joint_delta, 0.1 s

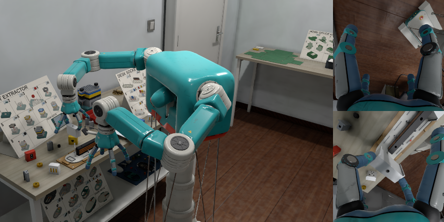R joints 74 48 -69 94 87 -91 -55, 473 -199 172, -6 -3 -100, -43 90 0, 65, tips 0 -39 123, 87 0 115, 0 39 123, -91 0 113. L joints 62 51 -46 108 -99 106 -26, 439 224 218, 0 0 -100, 0 -100 0, 126, tips 0 73 123, 73 0 123, 0 -73 123, -73 0 123. Torso joints 493. Base. Camera 741 1260 912, -41 -81 -41, -90 44 4

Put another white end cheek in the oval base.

R494474490495478513483485t500502500i502500499m500497500r501500500 L501499500500500501501500 B500500500
